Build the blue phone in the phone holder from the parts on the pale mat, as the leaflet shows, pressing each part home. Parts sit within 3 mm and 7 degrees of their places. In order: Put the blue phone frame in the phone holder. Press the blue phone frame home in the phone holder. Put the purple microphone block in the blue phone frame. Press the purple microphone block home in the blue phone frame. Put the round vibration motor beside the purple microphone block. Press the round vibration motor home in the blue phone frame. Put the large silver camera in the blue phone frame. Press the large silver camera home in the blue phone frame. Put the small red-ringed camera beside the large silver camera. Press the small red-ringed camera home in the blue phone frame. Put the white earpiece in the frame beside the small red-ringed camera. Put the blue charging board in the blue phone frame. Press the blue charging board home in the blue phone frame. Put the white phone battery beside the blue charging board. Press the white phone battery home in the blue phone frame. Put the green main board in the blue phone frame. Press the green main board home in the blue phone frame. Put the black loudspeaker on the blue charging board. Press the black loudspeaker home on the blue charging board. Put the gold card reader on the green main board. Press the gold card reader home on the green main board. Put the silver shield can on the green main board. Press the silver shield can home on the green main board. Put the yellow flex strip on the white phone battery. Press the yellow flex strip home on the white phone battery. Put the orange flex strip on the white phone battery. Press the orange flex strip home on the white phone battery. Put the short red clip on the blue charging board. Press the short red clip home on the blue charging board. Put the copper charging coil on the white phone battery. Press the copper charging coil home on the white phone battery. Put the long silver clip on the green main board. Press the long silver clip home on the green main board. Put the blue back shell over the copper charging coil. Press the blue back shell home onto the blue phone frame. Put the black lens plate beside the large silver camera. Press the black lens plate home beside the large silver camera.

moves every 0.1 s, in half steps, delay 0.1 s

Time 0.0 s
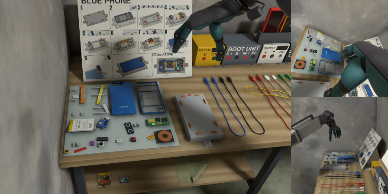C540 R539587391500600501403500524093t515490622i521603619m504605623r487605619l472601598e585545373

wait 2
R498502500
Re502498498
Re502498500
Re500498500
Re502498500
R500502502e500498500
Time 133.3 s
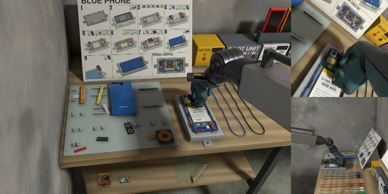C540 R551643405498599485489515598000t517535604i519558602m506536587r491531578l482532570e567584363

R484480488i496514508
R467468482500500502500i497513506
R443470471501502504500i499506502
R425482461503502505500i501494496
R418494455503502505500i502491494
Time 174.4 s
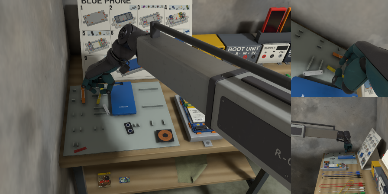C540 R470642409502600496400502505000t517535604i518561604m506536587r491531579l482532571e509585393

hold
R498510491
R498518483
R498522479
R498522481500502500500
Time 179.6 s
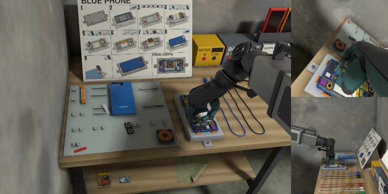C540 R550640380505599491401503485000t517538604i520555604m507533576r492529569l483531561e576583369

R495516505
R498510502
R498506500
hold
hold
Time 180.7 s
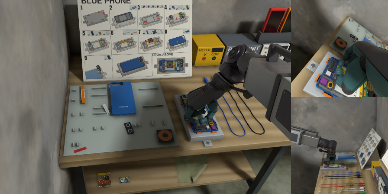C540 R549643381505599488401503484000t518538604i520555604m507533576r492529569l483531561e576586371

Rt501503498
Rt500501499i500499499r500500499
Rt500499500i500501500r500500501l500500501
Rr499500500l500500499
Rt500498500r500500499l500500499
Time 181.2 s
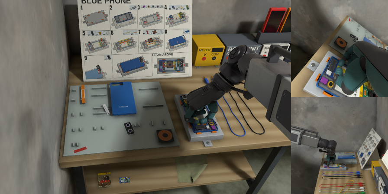C540 R550643381505599489401503485000t518538604i520556603m507533576r492529570l483531561e576586371

Rt500497500i499504501m500501505r500501503l500500502
Rt500499500m500502508r500500505l500501505
Rm500503508r500500505
Rm500501503r499501504l500501504
Rm500501503r499502504l500501506
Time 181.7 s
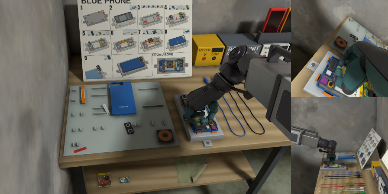C540 R550643381505599489401503484000t518536604i519560605m507535583r492530574l482531565e576586371

Rm500501503r500501502l500501502
Rr500501502l500501502
Rl500500502
Rl500500502
R498494500
R497488503500500498500l500500501
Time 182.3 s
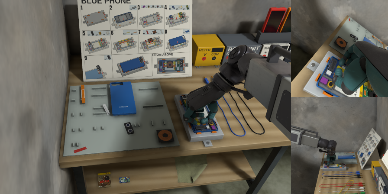C540 R550643381505599489401503484000t518536604i519560605m507536586r491532579l482532570e576586371

R497490522506500493500
R499494543511498488500
R498498553513498487500
R499498551515500487500
R499498533510500492500
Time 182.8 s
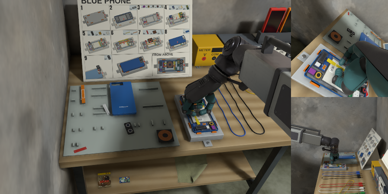C540 R550642391514599497402514484000t518536604i519560605m507536586r491532579l482532570e572582377

hold
hold
hold
R498500500
hold
R498504500
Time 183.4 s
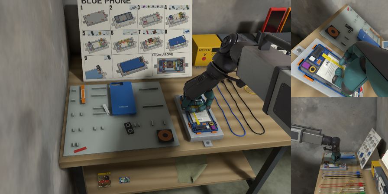C540 R550641393515599499402515485000t518536604i519560605m507536586r491532579l482532570e572582377

R498510500
R498514500
R498514500
R498516500
R500516500
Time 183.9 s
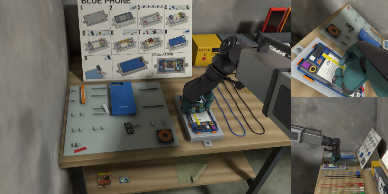C540 R550644393515599499402515485000t518536604i519558602m507536586r491532579l482532570e571584378

Ri499503504
Ri499504505
Ri498505506
Ri498506506
hold
Ri498507507
Rt499498501i497510508
R502502500i497511508
R500490500t500498500i497512508
R483474502i497512507
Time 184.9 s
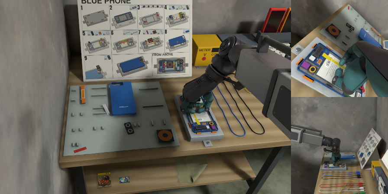C540 R550643393515599499402515485000t517534604i519559604m507536586r491532579l482532570e571583378

R462462506500500500500i498510505
R436468510500498502500i500499499
R415480514499498506500i501494496
R402492517497498505500i502493495
R400498517497498505500t500501500
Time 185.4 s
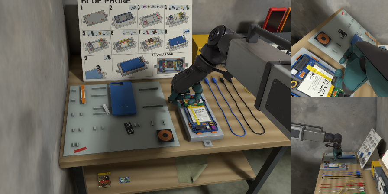C540 R535636395513599498402512483002t518533604i518565607m507536586r491532579l482532570e558578382

R400500517499498506500
R400500517498500508500
R400500517498500508500
R400500517498498508500
R400498517499498506500
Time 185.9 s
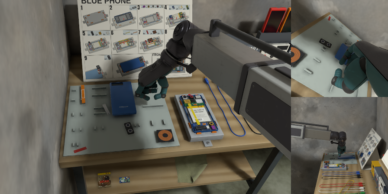C540 R509636400508600496402507482000t517534604i519562604m507536587r491532579l482532570e537580388

R398498516499498506500
R398500516498498508500
R400500517496500507500
R400498517496500507500
R400498517499498506500
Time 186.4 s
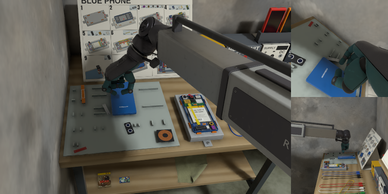C540 R482636404503600493402502480000t517534604i519562604m507536587r491532579l482532570e516581396

R402500517499498506500
R406502516498500508500
R426508512499500506500
R449516509499500504500
R474520505
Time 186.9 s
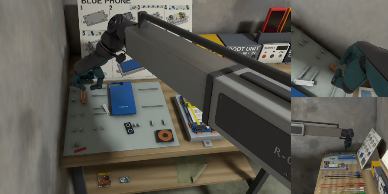C540 R459637408499600491402497479000t517534604i519562604m507536587r491532579l482532570e498584401

R491520502
hold
R500504498
hold
hold
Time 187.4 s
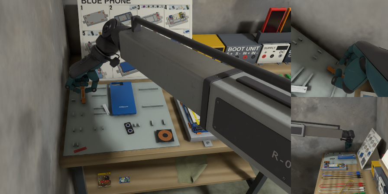C540 R457641408498600491402496479000t517534604i519562604m507536587r491532579l482532570e498587401

R500510492
R502520484
R502524480
R502522482
R499520487
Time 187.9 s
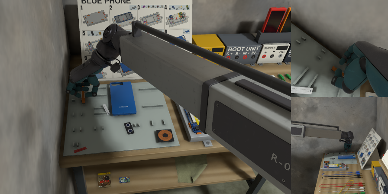C540 R458644405498600491402496479000t517534604i519562604m507536587r491532579l482532570e498589399

R499516496
R498512500
R498508500
R498504500
hold
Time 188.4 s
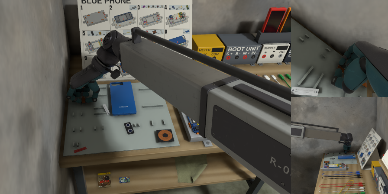C540 R458648404498600491402496479000t517534604i519562604m507536587r491532579l482532570e498593398

Rt500501500i500497499
Rt500502500i500496499
Rt500503500i500496499
Rt500503500i501496499
Rt500503500i501496499
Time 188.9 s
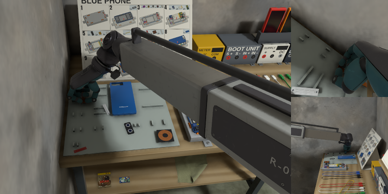C540 R458648404498600491402496479000t517537604i519557603m507536586r491532579l482532570e498593398

Rt500501500i500500501
Rt501501498i500499499m500500499r500499498l501500499
Rt501502497i500498498m500498496r500499496l501499497
Rt500503498i500496498l501499496
Rm500498496r500499496l501499496
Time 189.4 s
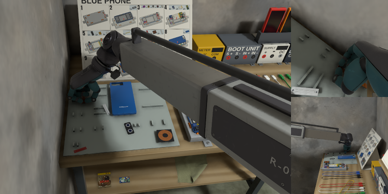C540 R458648404498600491402496479000t518537604i519557603m507535583r491531576l482531567e498593398

Rm500498496r500499496l501500496
Rm500499496r500499496
Rm500499496r500499496l501500497
R498494500r500499496
R500484500m500500497r500499496
